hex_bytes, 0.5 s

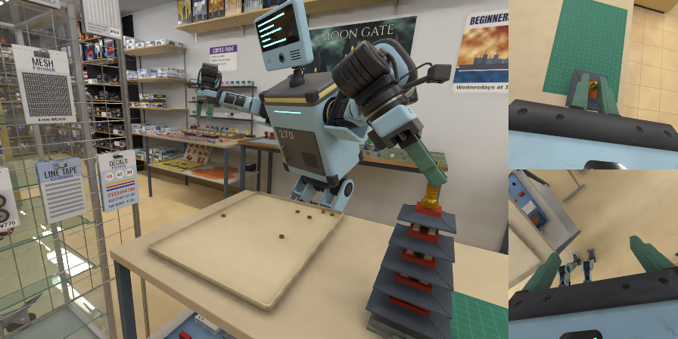R -238 72 1241, -14 98 -11, -58 1 81, 110. L 286 103 387, 53 77 -37, -58 0 -82, 14. Base. Camera 386, 1 25 97, 100 -3 0

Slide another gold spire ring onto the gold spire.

80080080080080080000080580A79D800800800C04800800800
